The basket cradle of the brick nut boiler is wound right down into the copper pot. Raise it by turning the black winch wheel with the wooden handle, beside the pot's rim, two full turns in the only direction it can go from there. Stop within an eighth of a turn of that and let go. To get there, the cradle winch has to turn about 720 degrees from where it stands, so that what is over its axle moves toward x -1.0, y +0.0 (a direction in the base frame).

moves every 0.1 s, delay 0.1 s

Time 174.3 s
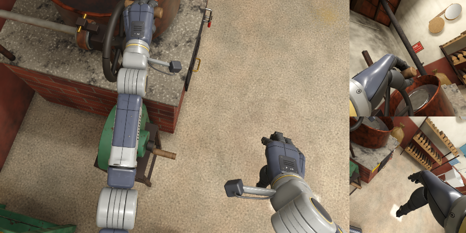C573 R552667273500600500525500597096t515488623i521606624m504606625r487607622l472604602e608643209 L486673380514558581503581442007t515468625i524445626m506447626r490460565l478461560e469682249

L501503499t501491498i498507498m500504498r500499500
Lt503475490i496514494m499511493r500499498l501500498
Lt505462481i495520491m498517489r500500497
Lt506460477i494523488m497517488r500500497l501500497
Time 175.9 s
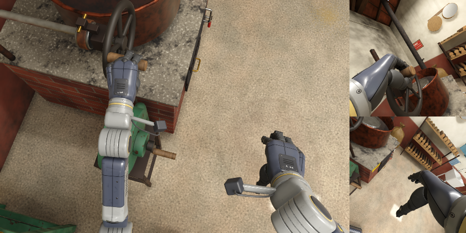C573 R552667274500600500525500597096t515488623i521606624m504606625r487607622l472604602e609643209 L476680342511560579501579439000t515460622i523447625m506451623r490456555l479459551e462718227

L497560486495501499500
L500564499494502499500
L503563511
L507560524494502498500t505466481i496519491m499515490l500499500
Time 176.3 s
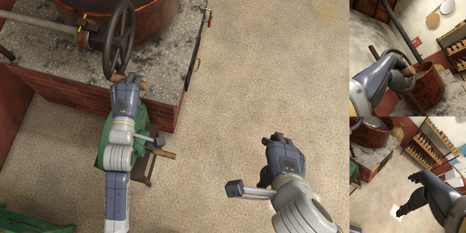C573 R552667272500600500525500597096t515488623i521606624m504606625r487607622l472604602e608643209 L475700338510561578500579438000t516460622i523448624m506452623r490457554l478459551e462727215

L511562538
L514550549493502498500
L515535551494502497500t505463480m499511494r499500502
L514518545494503496500i496517491m499513492
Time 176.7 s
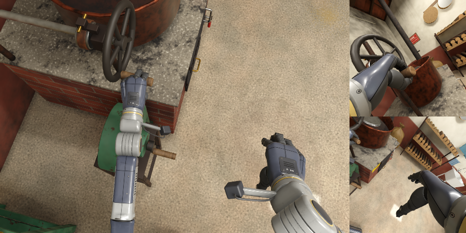C573 R552667273500600500525500597096t515488623i521606624m504606625r487607622l472604602e608643209 L478719352508564577500577436000t516463623i522450624m505454622r491457552l478458551e465724220

L512507537
R499499498 L506501520
Li496512494m499509494
L503499502
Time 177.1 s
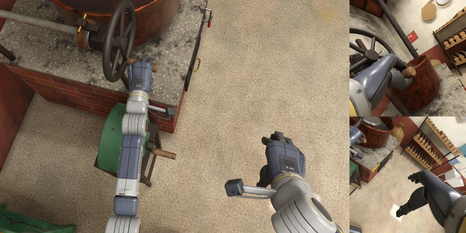C573 R552667273500600500525500597096t515488623i521606624m504606625r487607622l472604602e608643209 L481723364508566575499575434000t516464623i523454622m505457621r490457554l478458551e468714232

Li496512494
hold
Lt504468485i496510495m499508495
Lt501487496i499504498m500503498r500500501
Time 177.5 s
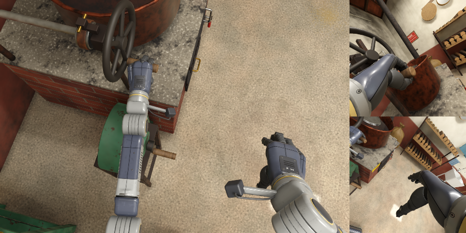C573 R552667273500600500525500597096t515488623i521606624m504606625r487607622l472604602e608643209 L481723364508566575499575434000t516464623i523453623m505457621r490457554l478458551e468714232

L503498501t500501500i501500500m500499500r499500500
L503497500t500501500i501498500m500498500r500500501
R500500500 Lt500501500i502497500m499497500r500500501
L502497498t501501499i502496500m500496500
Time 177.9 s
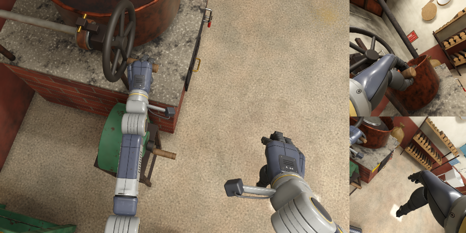C573 R552667273500600500525500597096t515488623i521606624m504606625r487607622l472604602e608643209 L482722364510567574500574433000t515468624i524452623m506456621r490457554l478458551e467713232

L501496497499501499500t501510500i502484502m500481503r500501502l500500502
L501495496t500521500i501479502m500477503r500502505l501502505
L500494494t500530499i500475502m500468503r500502509l500501503
L499492490t499517500i500479501m500477502l501502505
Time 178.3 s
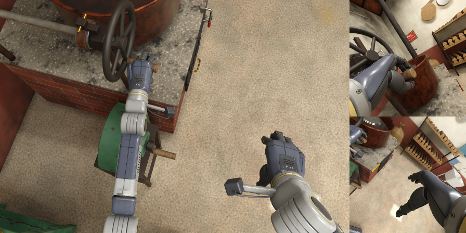C573 R552667273500600500525500597096t515488623i521606624m504606625r487607622l472604602e609643209 L482721364511567573500573432033t515483624i526434625m506435624r490459558l478460554e466714232

L499488487t500504500i498486500r500500503l501501504
L502481478t500495501r500500502l501501503
L507473468m500498500r500500502
L513471463t500498500i499499500l500500501
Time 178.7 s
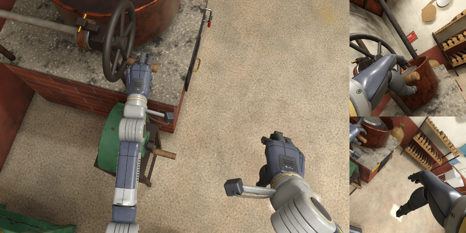C573 R552667273500600500525500597096t515488623i521606624m504606625r487607622l472604602e609643209 L483713354512567573501573432060t515491625i524416625m506416626r490460564l479461559e468720225

L517472464r500500502
L521474465
L523476467
L515485479
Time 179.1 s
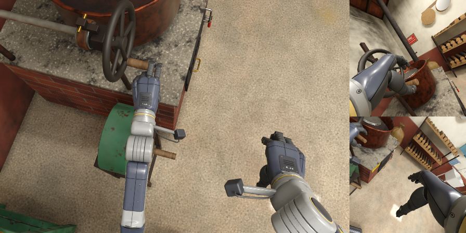C573 R552667273500600500525500597096t515488623i521606624m504606625r487607622l472604602e608643209 L490703341512567573501574432060t515491624i524416625m506416626r490460566l478461559e472725219

L506494492
hold
hold
hold
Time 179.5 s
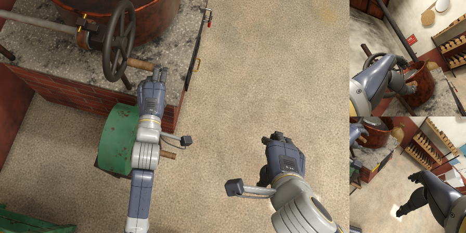C573 R552667273500600500525500597096t515488623i521606624m504606625r487607622l472604602e608643209 L493701338512567573501573432060t515491624i524416625m506416626r490460566l478461559e474726217

hold
hold
L500499499
hold
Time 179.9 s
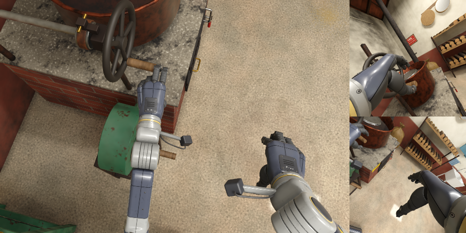C573 R552667273500600500525500597096t515488623i521606624m504606625r487607622l472604602e608643209 L493701338512567573500573432060t515491624i524416625m506416626r490460566l478461559e474726217

hold
hold
hold
hold
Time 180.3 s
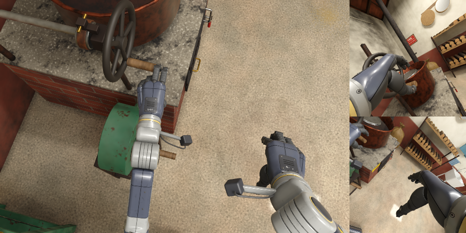C573 R552667273500600500525500597096t515488623i521606624m504606625r487607622l472604602e608643209 L493701338512567573500573432060t515491624i524416625m506416626r490460566l478461559e474726217

hold
hold
hold
hold
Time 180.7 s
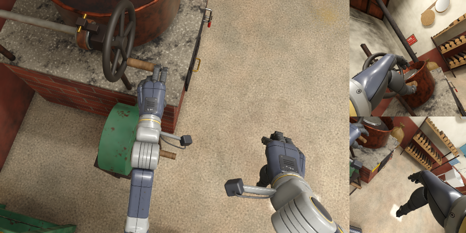C573 R552667273500600500525500597096t515488623i521606624m504606625r487607622l472604602e608643209 L493701338512567573500573432060t515491624i524416625m506416626r490460566l478461559e474726217

hold
hold
hold
hold
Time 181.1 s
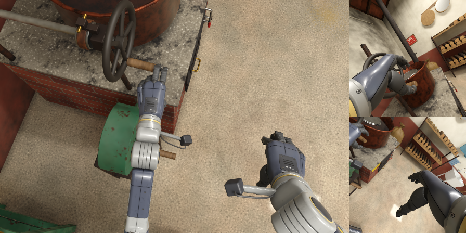C573 R552667273500600500525500597096t515488623i521606624m504606625r487607622l472604602e608643209 L493701338512567573500573432060t515491624i524416625m506416626r490460566l478461559e474726217

hold
hold
hold
hold
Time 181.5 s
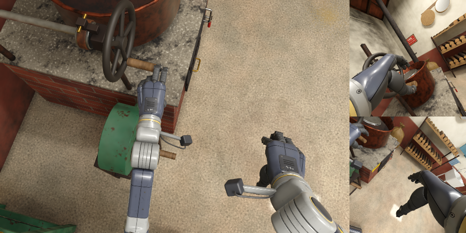C573 R552667273500600500525500597096t515488623i521606624m504606625r487607622l472604602e608643209 L493701338512567573500573432060t515491624i524416625m506416626r490460566l478461559e474726217

done
